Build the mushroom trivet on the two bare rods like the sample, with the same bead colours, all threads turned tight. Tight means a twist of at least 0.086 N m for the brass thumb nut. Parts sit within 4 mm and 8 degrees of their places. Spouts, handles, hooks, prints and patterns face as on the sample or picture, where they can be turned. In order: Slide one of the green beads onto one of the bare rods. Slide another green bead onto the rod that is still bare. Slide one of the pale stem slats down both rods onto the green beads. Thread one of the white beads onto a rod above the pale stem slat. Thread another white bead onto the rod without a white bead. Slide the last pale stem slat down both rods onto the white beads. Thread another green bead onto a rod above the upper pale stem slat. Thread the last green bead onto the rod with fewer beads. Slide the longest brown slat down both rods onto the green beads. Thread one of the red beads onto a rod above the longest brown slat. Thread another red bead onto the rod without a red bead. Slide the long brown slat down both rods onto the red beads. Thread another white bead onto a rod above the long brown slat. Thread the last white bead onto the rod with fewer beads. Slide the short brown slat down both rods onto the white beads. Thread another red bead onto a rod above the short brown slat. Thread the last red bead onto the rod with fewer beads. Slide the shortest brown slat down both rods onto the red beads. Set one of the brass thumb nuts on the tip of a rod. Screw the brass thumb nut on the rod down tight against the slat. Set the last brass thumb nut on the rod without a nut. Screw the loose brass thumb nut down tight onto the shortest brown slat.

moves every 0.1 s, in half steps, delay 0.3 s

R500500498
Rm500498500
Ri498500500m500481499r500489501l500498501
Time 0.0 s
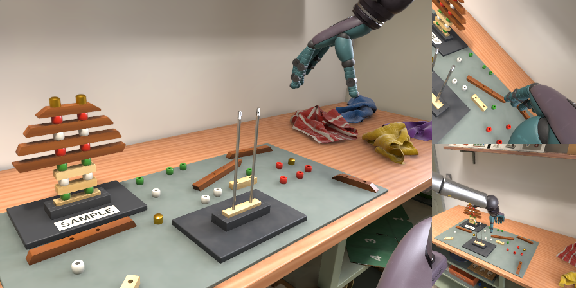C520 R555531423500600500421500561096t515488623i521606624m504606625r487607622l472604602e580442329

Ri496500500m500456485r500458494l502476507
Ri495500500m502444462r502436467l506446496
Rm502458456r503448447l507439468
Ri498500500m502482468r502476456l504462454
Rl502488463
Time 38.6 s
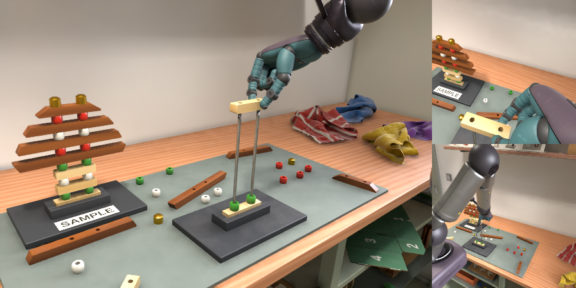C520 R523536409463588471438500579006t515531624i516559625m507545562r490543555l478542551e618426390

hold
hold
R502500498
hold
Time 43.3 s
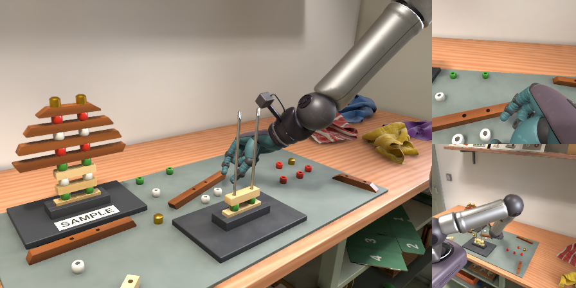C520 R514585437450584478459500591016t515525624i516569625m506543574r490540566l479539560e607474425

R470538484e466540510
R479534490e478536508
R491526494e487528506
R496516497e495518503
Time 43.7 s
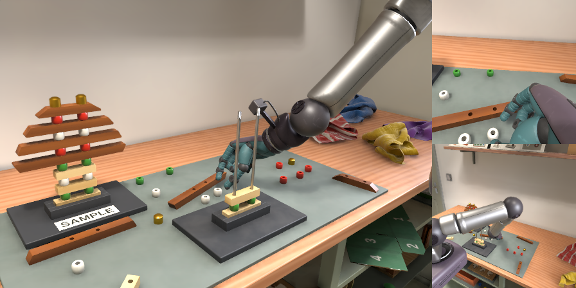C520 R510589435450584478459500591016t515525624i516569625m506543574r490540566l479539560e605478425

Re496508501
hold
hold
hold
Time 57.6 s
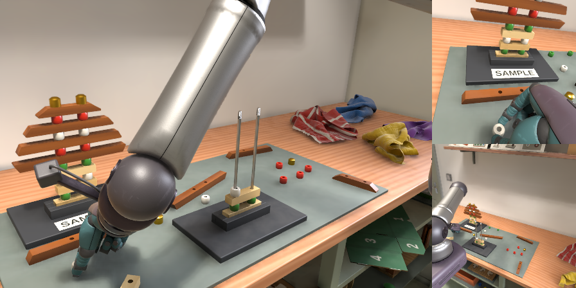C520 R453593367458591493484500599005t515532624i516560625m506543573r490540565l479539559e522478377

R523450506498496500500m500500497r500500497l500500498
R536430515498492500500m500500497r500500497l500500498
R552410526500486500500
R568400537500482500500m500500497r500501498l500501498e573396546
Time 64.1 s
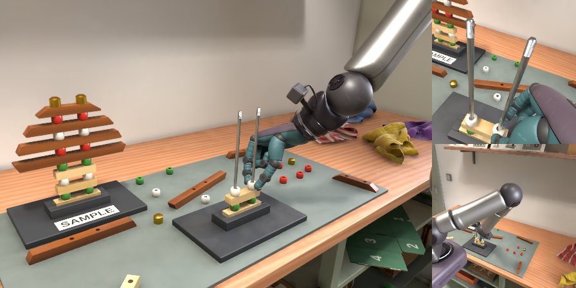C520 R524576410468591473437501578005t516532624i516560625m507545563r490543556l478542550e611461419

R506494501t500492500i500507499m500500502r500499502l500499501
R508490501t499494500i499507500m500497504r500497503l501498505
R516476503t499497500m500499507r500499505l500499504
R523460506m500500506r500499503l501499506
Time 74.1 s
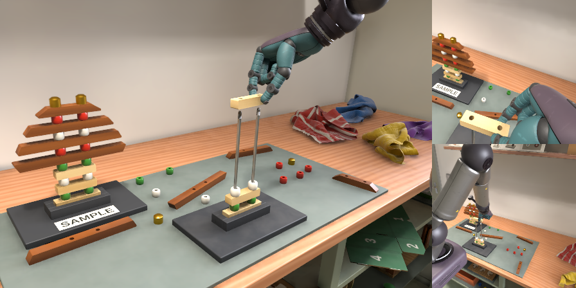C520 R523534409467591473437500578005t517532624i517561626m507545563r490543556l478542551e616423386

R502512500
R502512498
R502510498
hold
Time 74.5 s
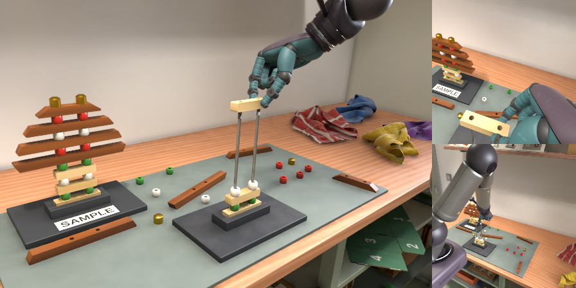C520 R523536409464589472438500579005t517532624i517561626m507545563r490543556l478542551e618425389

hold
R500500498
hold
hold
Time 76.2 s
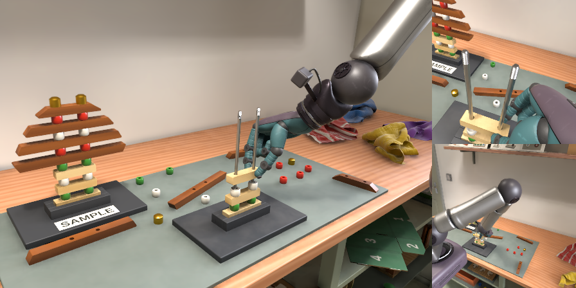C520 R524571410464589472439500579005t517532624i517561626m507545563r490543556l478542551e613455417

hold
R502498498t500512497i501488496
Rt500504499i500496499
R502496498t500499500i500501500
R502496498t500497500i500503500
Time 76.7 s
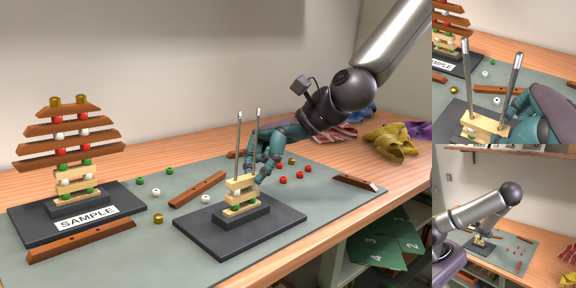C520 R524573410464589472439500579006t517531624i516560625m507545563r490543556l478542551e612459418

R502492500t500495500i500505500
R504488503t500494500i500508500m500501503r500498504l500499502
R505478507t499496500i499506500m500499504r500499504l501498505
R507468516t499499500m500498508r500498507l500499504
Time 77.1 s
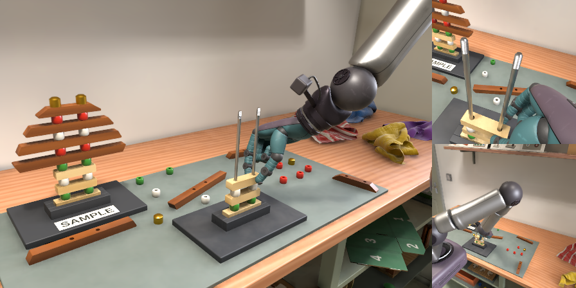C520 R524573410464589472439500579009t516529625i516562625m507545563r490543556l478542551e613458418

R506460532500502500500m499499508
R503456549500506500500m499500503r500500503l500500502
R494462574500512500500m500500502r500500502
R484472597500518498500m500500502r500500502
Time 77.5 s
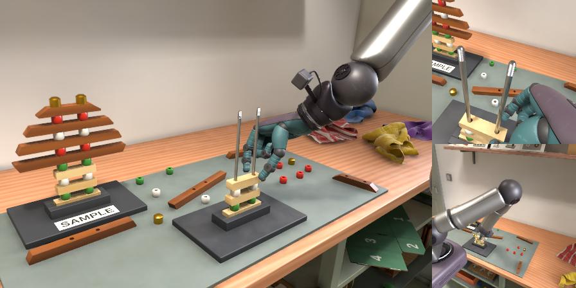C520 R524570411464589472439500579017t516524625i515569625m507543567r490541561l478540555e614455417

R471490613502522498500r500500502l501500502
R459506619502526498500r500500502
R450524615502528498500m500501501
R439538609502528498500l500499501
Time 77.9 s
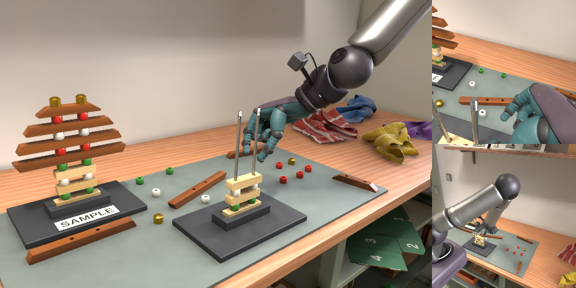C520 R524564421463589474443500582016t516525625i515569625m506543572r490540564l478540557e614450413

R429552597502528498500
R421560587502528498500
R411566575502528498500
R404564565502528498500
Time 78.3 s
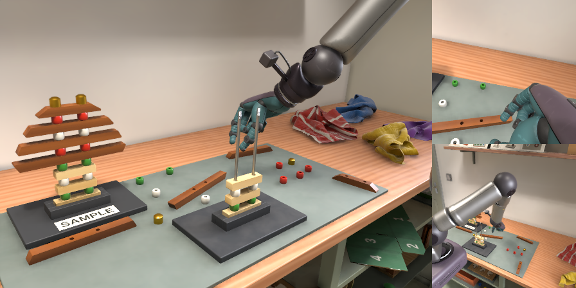C520 R516567440461590480455501589016t516525625i515569625m506543574r490540566l479540559e603451416

R396560556503528496500
R391550549503526496500
R395538537502522498500
R412524526502518498500
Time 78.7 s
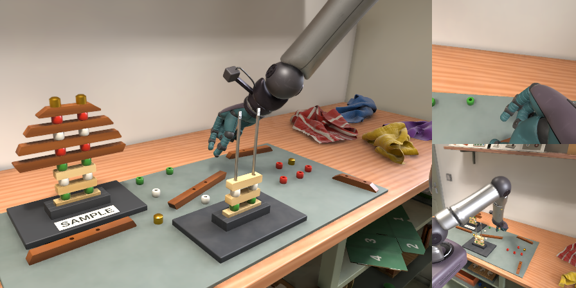C520 R503577454459590486469501595017t516525625i515569625m506544574r490540566l478539559e583460418

R442512514
R470502507
hold
hold
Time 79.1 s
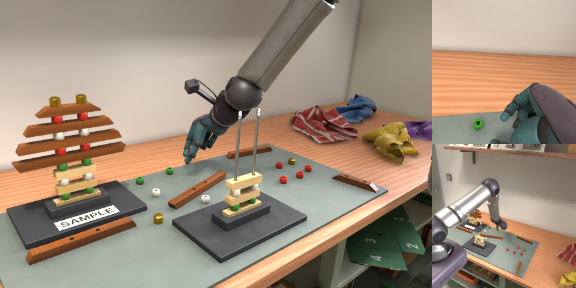C520 R486585461458591492481501598017t516525625i515569625m506544574r490540566l478539559e559467412

hold
hold
R491512496e495518503
R478526496500502502500e484534501
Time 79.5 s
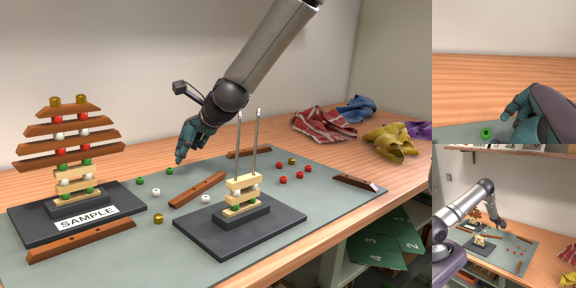C520 R482585462459591493484500599017t516525625i515569625m506544574r490540566l478539559e553468409

R472538495
R474540495
R485534495
R494526497
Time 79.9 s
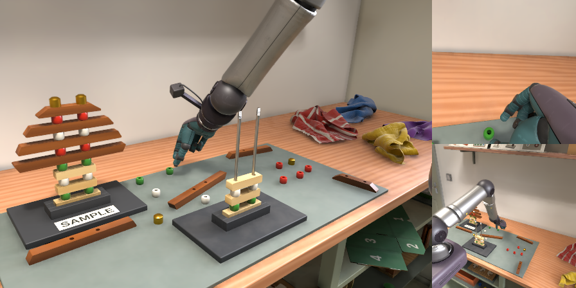C520 R480587462458591493484500599017t516525625i515569625m506544574r490540566l478539559e553469409

hold
R502508498
hold
hold
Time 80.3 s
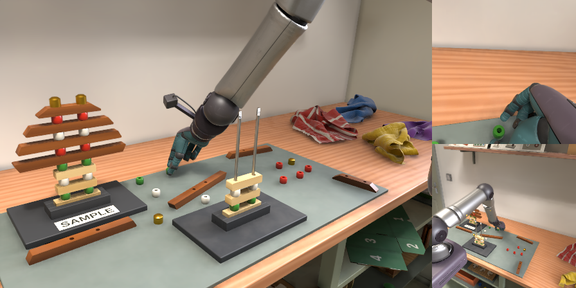C520 R478593461458591493485500599017t516525625i515569625m506544574r490540566l478539559e550475409

hold
Rt499506500i500495500
hold
Rt500506500i501495500
Rt500506500i500494500
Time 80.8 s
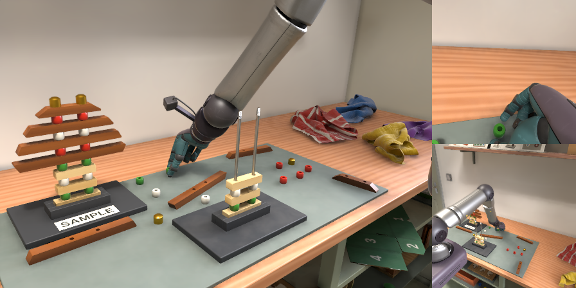C520 R478594461458591493485500599016t515525625i515569625m506544574r490540566l478539559e550477410

Rt500506500i500495500
Rt500506500i500494500
Rt500504498i500496498r500500499
Rt501508497i502492497m500500498r500500497l501501498
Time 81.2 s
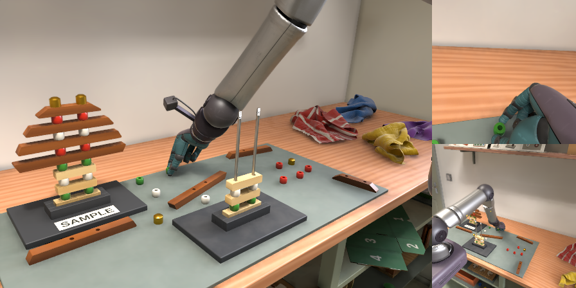C520 R478594461458591493485500599006t515532625i515563626m506544574r490540566l478539559e550477410

R502496498t501511496i502489496m500500497
R503486494t501508497i501493498r500500497l501501497
R504470489500502500500t500504499i500496499m500500497r500500497
R508450477500512500500m500500497l500500498
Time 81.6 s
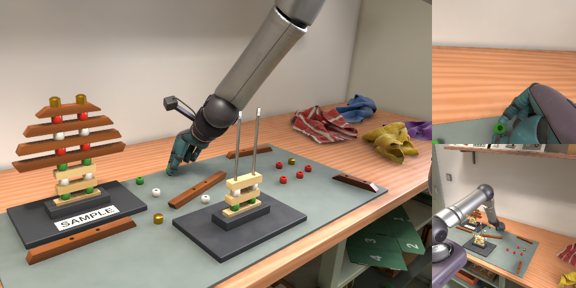C520 R478594461458591493485500599005t515533625i516561625m506544573r490540565l479539558e550476410

R515434466500524500500m500500497r500501498l500500498
R519416451500536500500t501505499r500501498
R528404440500544500500t501506498m500500498e463396414
R531398431500548500500t501507498i501494498r500501498e472394409
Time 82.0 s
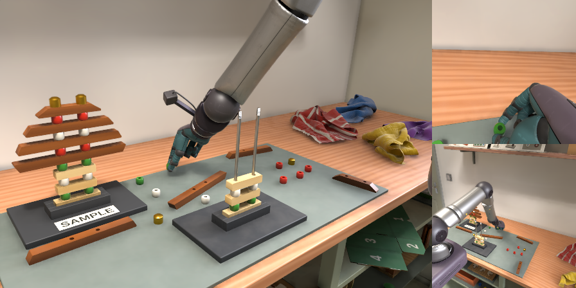C520 R478589459458590495488500599005t515533624i515562625m507544569r490540562l479540555e549473408

R536396427500550500500t501508498i501493498m500500498l500501499e488400414
R539398424500550498500t501509498i501491498m500500497r500501498l500501498
R541400422500552498500i501491497r500501498
R544404419498552498500t502510497i502490497m500500497r500501498l500501498
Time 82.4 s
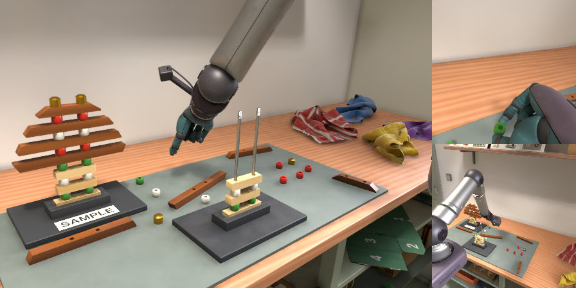C520 R481574451457590505511500599005t515533624i515562625m507544567r490542560l479540554e544457396

R546406415498552498500m500501498r500501498
R549410414498552500500
R551412412498552500500
R551416412498552500500
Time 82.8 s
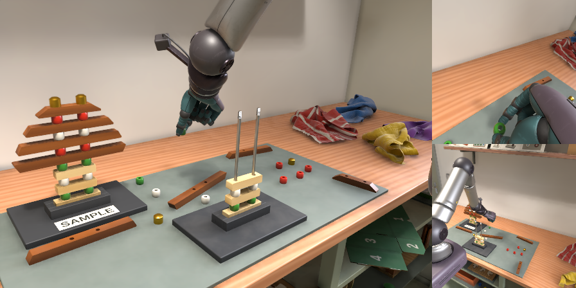C520 R487559439460590517538500593004t515533624i516561625m507544564r490543557l478541552e545442384

R553418410498552498500
R560426408498552498500
R565436404498550498500
R571450403500552500500
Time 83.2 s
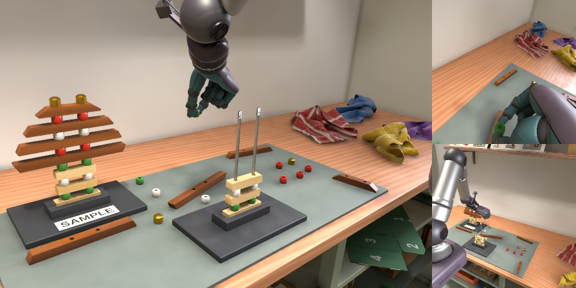C520 R495545426466590527562500578005t515534624i516561625m507545563r490543556l478542551e550432375

R573464404500550500500
R569480415500546500500
R560492432498536498500
R541498457498524498500
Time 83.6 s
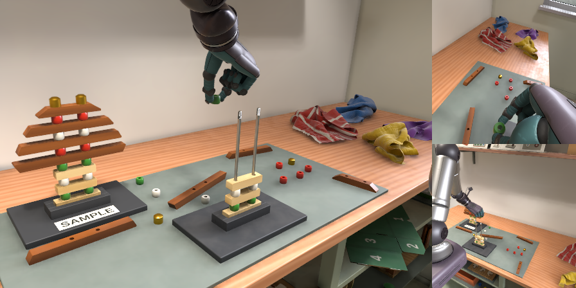C520 R505535412475590535581500559005t515534624i516561625m507545563r490543556l478542551e555425367

hold
Rt501507498i500494498
R505500497500502500500t501504499i500496499m500499501r500499501l501500501
Rm500499503r500499502l501499502
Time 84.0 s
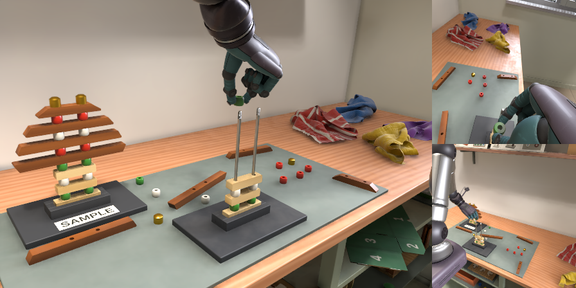C520 R514534401482591539591500542005t515534624i516561625m507545563r490543556l478542551e557422364

Rr500499503
Rm500500503l500499502
hold
hold
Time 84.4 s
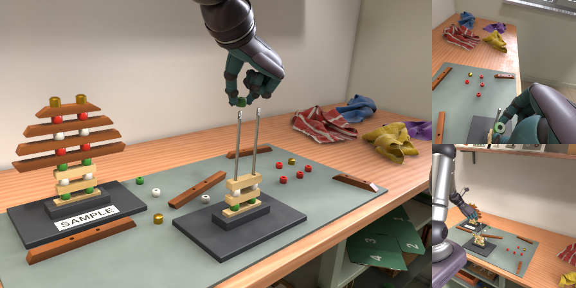C520 R514534401483591539591500541005t516533624i515562625m507544565r490542558l479541553e557422363

R504498501
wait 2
R504500501
R504506499500500502500
R502510498
R502512498
R502514498
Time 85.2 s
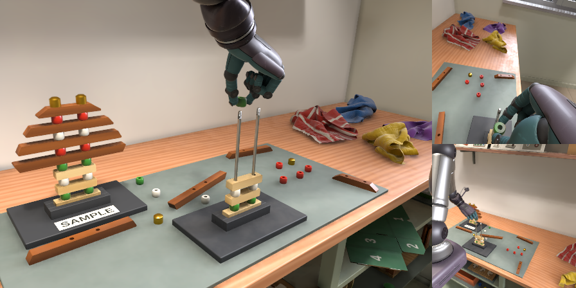C520 R514534401483591539591500541005t516533624i515562625m507544567r490542559l478540554e557422364

R502514498
R504514501
R504510501
hold
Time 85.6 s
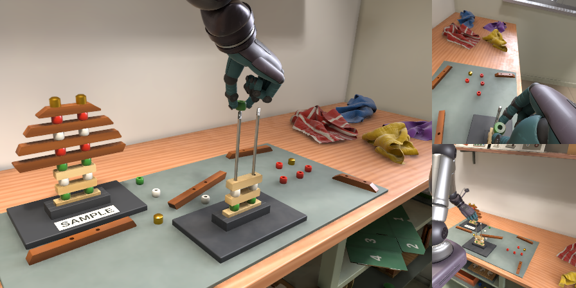C520 R514536401482591539591500541005t516533624i515562625m507544567r490542559l478540554e556423364

hold
hold
R502520498
R502544498
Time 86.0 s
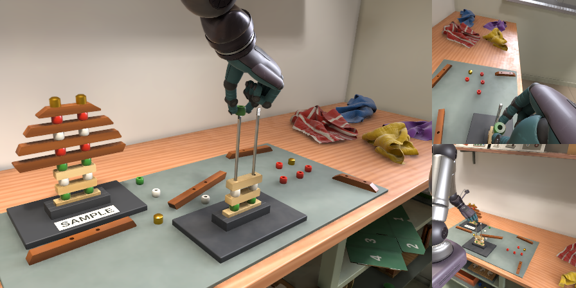C520 R514538401482591538591500541005t516533624i515562625m507544567r490542559l478540554e555424364

R502576500t500504499m500500501r500499501
R502598500
R504610501e428566515
R504612499
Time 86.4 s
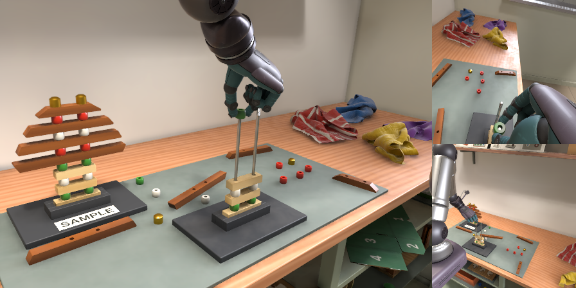C520 R514540401482591539591500541005t516533624i515562625m507544567r490542559l478540554e553425365

R504600499i501494499
R504582499t500506498i501493498m500500499r500501499
R504558499t500507498i501492498
R504538499t500504499i500495499
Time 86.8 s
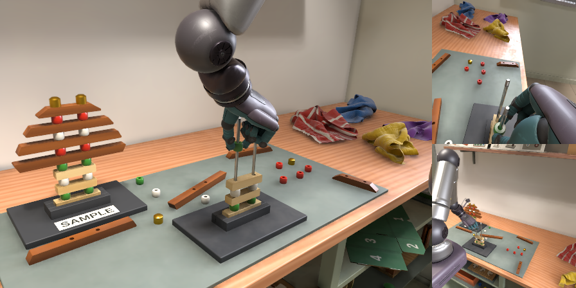C520 R514556401483591539591500541005t515533624i515562625m507544568r490541560l478540554e542435368

R504520499
hold
Rt501505499m499500501
R502500500
